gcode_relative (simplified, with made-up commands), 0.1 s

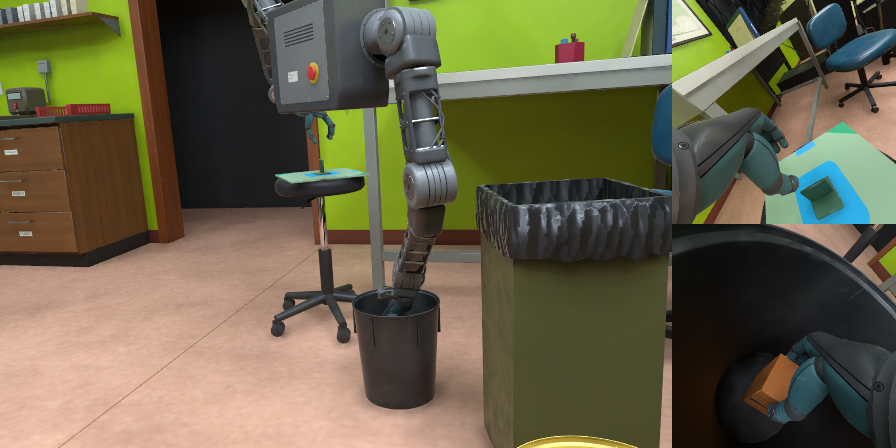R 119 -52 138, -5 -27 -96, 15 95 -27, 56, tips 15 12 124, 21 83 125, 4 83 125, -12 83 122. L 275 545 695, 16 -6 -98, -95 25 -17, 45, tips 15 -17 124, 21 -77 125, 3 -77 125, -12 -77 121. Base. Camera -768 -1245 792, 51 84 -20, 85 -53 -7

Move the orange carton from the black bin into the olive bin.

T1 G91 G1 X0.8 Y-0.4 Z23.6 A0.0 B0.0 C0.0 S41.4
T2 G91 G1 X0.0 Y0.0 Z0.0 A0.0 B0.0 C0.0 S45.0
